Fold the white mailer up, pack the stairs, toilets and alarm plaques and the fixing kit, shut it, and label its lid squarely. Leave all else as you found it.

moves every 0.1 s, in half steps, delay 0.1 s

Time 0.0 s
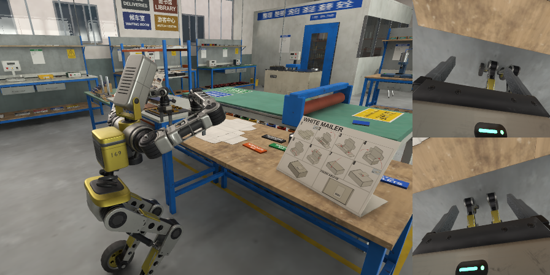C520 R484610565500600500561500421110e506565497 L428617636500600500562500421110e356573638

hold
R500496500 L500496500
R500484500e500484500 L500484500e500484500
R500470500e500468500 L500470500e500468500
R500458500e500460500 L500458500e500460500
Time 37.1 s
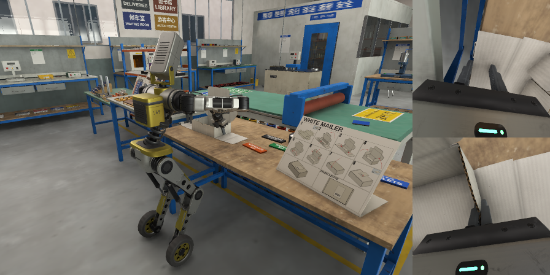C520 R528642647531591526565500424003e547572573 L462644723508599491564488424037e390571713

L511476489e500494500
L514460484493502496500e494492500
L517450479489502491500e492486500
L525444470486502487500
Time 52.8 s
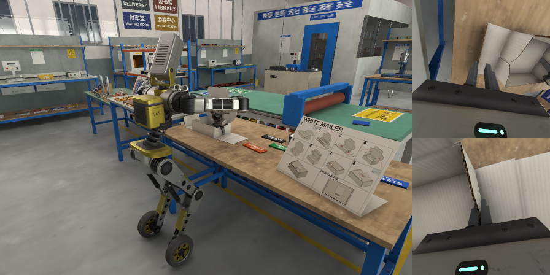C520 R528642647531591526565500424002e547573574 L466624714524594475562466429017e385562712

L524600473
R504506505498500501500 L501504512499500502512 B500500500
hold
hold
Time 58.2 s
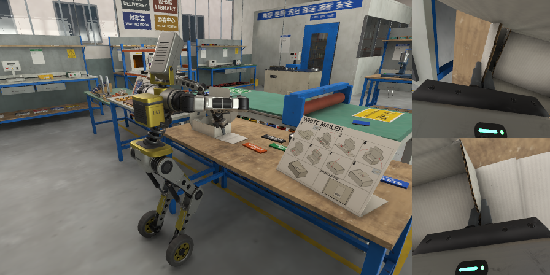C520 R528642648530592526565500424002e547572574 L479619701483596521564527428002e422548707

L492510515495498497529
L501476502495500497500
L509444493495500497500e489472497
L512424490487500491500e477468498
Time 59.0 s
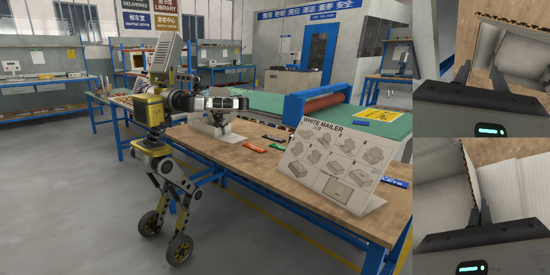C520 R528642648530592526565500424002e547572574 L478603702497600505566506425046e409544709

L457506554473500476460
L468520542473500478500
L487534522473500478500
L501546504473500476500
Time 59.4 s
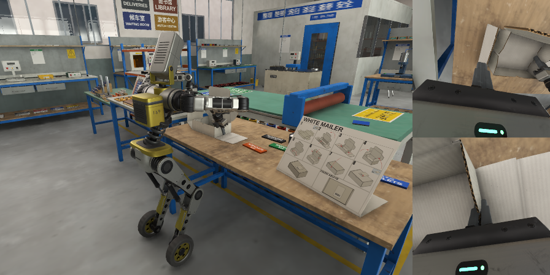C520 R528642648530592526565500424002e547572574 L470605711517597482564475427000e388554712

L507548496473500478500
L508532498484500488500
L504512501
hold
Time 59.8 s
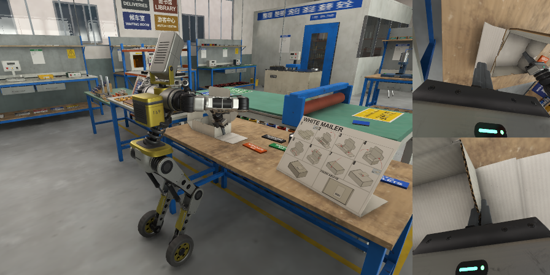C520 R528642648530592526565500424002e547572574 L471612711529590468559457432000e385560712

hold
L502502501500500500500
L504508499498500499500
L512530490489500491500
L521548480481500484500e498524501
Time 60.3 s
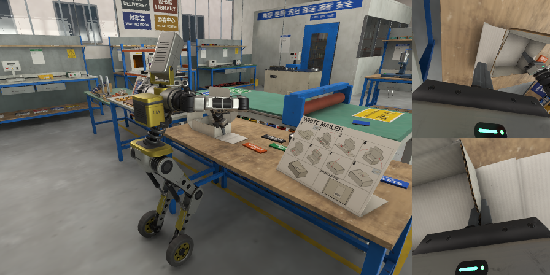C520 R528642648530592526565500424002e547572574 L471613711530590468559456432000e385560712

L528536474479500483500
L531512471481500484525
L526510474484500486500
L521518480487500489540
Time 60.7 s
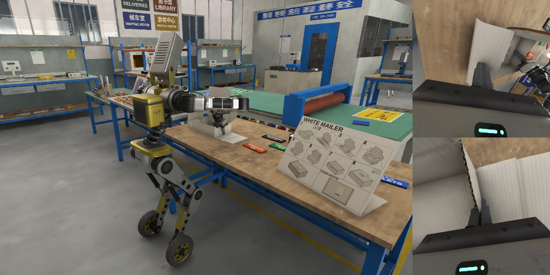C520 R528642648530592526565500424002e547572574 L476619705540580455553440440006e385565712

L517528485492500494537
L515532487499500498526
L519528484505500505500
L523520477511500511490
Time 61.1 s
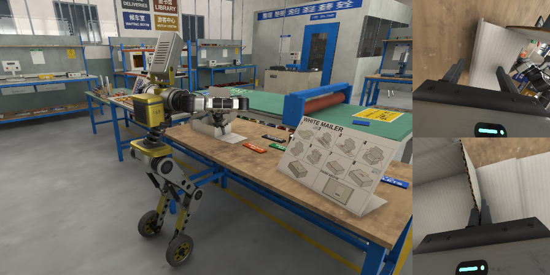C520 R528642648530592526565500424002e547572574 L480624701545575451549434444072e387569712

L532510466516500514500
Re498516501 L539502460519500517500e557466503
L534502466522500521500
L526506474522500521491
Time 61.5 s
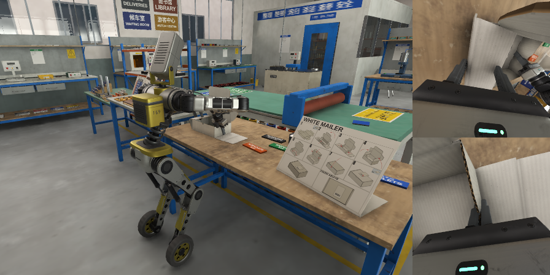C520 R528642648530592526565500424002e547572574 L487626693535586462556448435062e399562713

L517514485522500521500
L509516495524500520494
L503516503526498518500
L505514505528498511495
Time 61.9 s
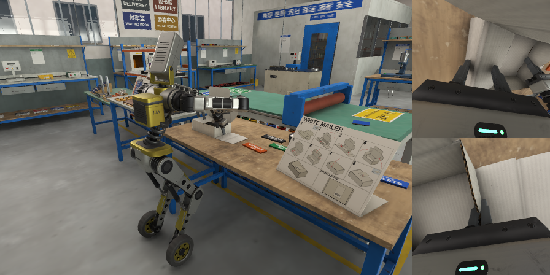C520 R528642648530592526565500424002e547572574 L489628690522595477562468429048e408558712

L507518509530498504500
L509526510529496500497e530480490
L510536512530496496500
L511542511531498491500
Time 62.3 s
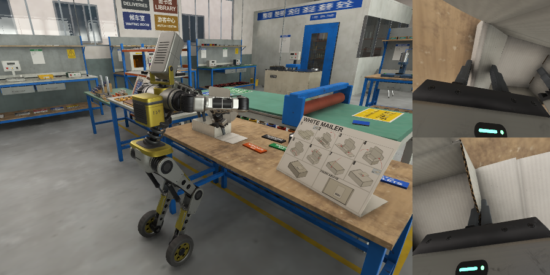C520 R528642648530592526565500424002e547572574 L490631692517599500566489425042e415553710

L511544511528498488500
L511542509525498487500
L506530507516500491500
L500518506505500496460
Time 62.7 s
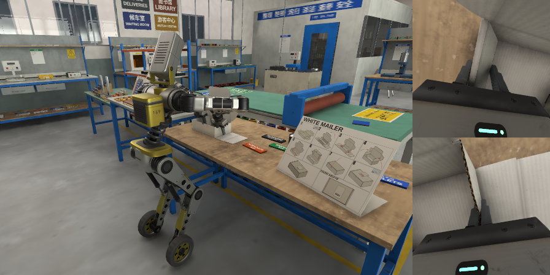C520 R528642648530592526565500424002e547572574 L492639694524595522566500425041e420554708

L492512515
L488508518
L498508507
L501508502501500502500
